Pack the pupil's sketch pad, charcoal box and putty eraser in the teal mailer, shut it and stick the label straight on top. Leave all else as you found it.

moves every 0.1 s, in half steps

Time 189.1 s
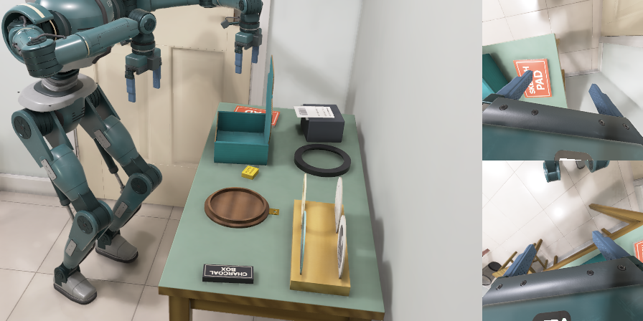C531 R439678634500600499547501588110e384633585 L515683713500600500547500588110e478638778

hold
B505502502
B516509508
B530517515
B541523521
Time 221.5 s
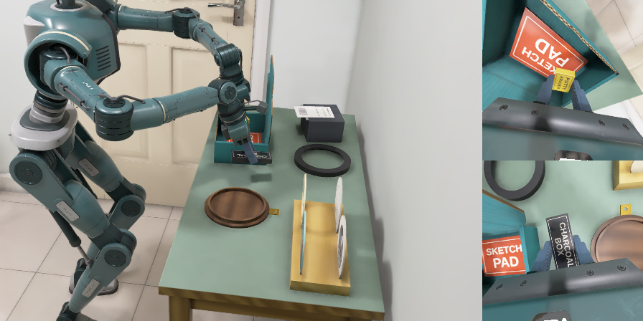C531 R520699586543590504508501400041e437649539 L511700641523597511458500591033e464644702

L502566499e499530496
L500552500e499520496
L500534500
L500520500500500500515
L500510500
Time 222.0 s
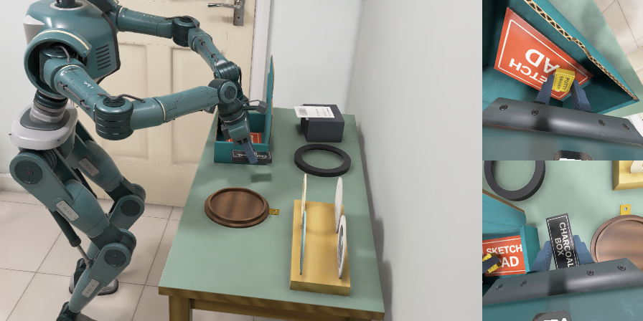C531 R520699586543590504508501400041e437649539 L511711641524597510458500591034e463649701

hold
hold
hold
hold
hold
L500490500
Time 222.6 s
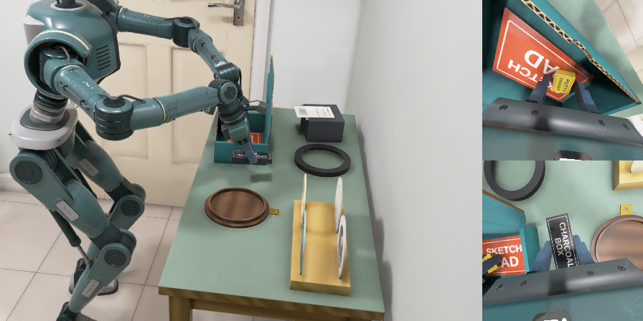C531 R520699586543590504508501400041e437649539 L511712641523597511458500591048e463649701

L500476500
L500450500
R498498501 L498428501
R488490505500502500500 L501410504
R475480514 L501406513e501448510
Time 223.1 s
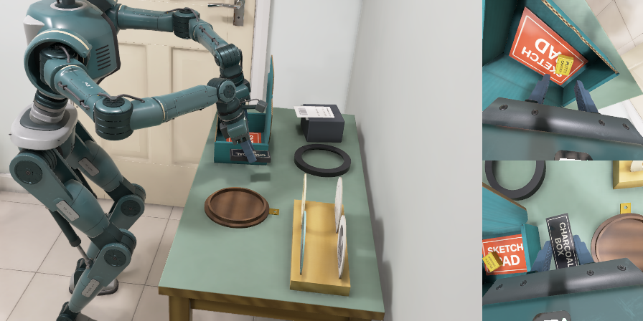C531 R519698587543590504507501400041e437649539 L511695641524597511458500591048e464643702

R461466534497504500500 L502420536e500452537
R454456556497506500500 L500442561
R460460582499506498500 L501470592
R476472598502506499500 L500490609
R498492608502504499500 L499502618
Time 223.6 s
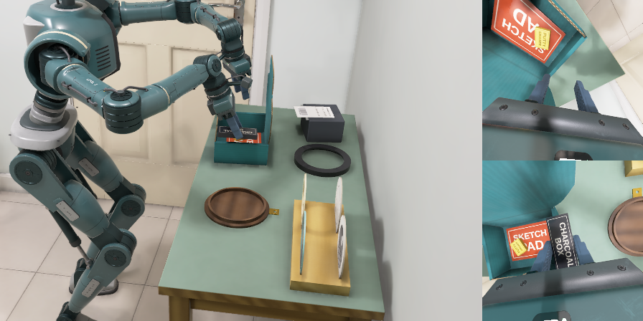C531 R510689606544590501502500400041e442646542 L511685662524597511458500591048e464636720

R517506605500504497500 L498506616e483500605
R527518585500504497500 L497506606
R528520563500504497500 L495504592
R519514534500504497500 L496504562
R509508513 L499502535
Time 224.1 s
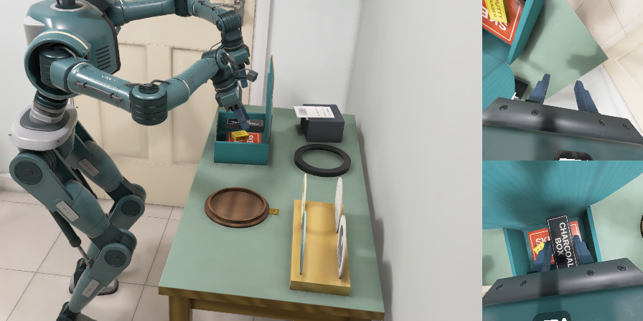C531 R516693623547588499499500400041e454648557 L510686685523597510458500591048e459637743

L501500513
L500500503
R500500500
hold
R500502500
R500516500
R500534500
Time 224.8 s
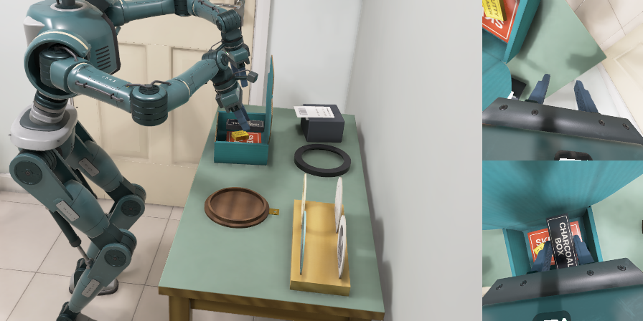C531 R516694623547588500499500400041e454649558 L510686686523597511458500591048e458637744

R499556498e496516495
R497568500e497524500
R497564500
R497550500
R499532498
